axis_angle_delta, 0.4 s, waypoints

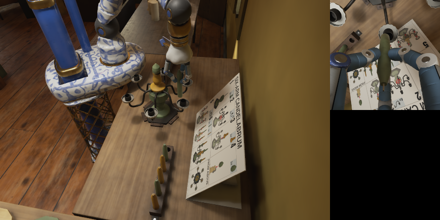R 220 -441 1039, 0 0 -100, 97 -25 0, 13, tips 0 -15 145, 12 7 145, -13 7 145. Base. Camera -67 -1019 1551, 24 64 -72, 91 -40 -5

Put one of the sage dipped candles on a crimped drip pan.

position: 8.6 9.0 -0.3; rotation: 0.99 0.07 0.15 0.6; gripper: 0.0; thumb: 0.0 1.0 -0.4; index: -1.3 -0.6 -0.7; middle: 1.2 -0.6 -0.7
base: 0.0 0.0 0.0
